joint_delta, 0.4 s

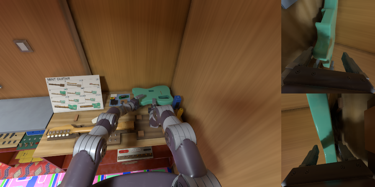R joints -5 79 21 63 17 -65 -96, 693 -191 67, 97 -17 -16, -16 1 -99, 64. L joints -13 86 15 37 -55 -39 -53, 712 -85 86, 65 -69 -32, 23 -22 95, 94. Torso joints 763. Base. Camera 27 -9 843, 71 -7 -70, -10 -99 0

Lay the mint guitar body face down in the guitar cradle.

R515590427382501598468500 L500499501499503496497499 B500500500
